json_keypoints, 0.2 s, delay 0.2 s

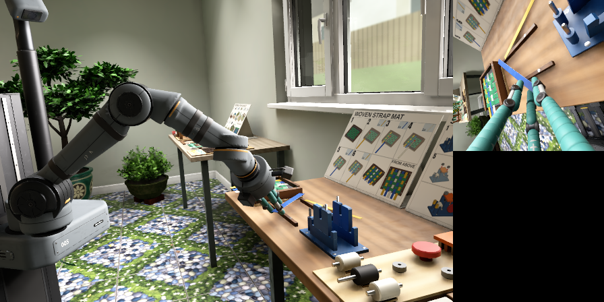R 644 269 44, 21 68 -71, 72 -60 -35, 23. Base. Camera 809 -665 384, -30 94 -17, 95 29 -8
{"arm": {"points": [618.8, 188.1, 129.0, 628.8, 282.1, 52.0, 659.8, 256.5, 36.8]}, "base": [0.0, 0.0, 0.000]}

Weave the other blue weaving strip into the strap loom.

{"arm": {"points": [605.6, 191.4, 156.5, 622.3, 283.7, 79.0, 649.7, 258.2, 64.9]}, "base": [0.1, 0.0, 0.000]}
